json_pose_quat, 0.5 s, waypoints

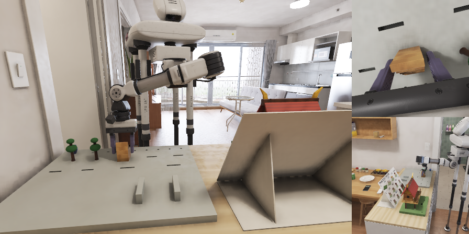R 519 -322 61, 13 -4 -99, -26 -97 0, 59. Base. Camera 1195 -348 344, -91 34 -23, 35 94 -1
{"arm": {"position": [0.519, -0.322, 0.061], "rotation": [0.010, 0.989, -0.131, 0.068], "gripper": 0.059}, "base": [0.000, 0.000, 0.000]}

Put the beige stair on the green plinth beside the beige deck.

{"arm": {"position": [0.519, -0.322, 0.062], "gripper": 0.034}}
